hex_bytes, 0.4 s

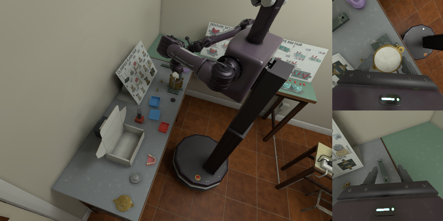R 174 882 1321, -61 64 45, 60 0 80, 59. L 159 906 1069, 17 98 11, 54 0 -84, 79. Base. Camera 1039, 7 78 62, 100 -8 0

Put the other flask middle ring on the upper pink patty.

80080080080080080077C7EA8068778008008005F1800800800
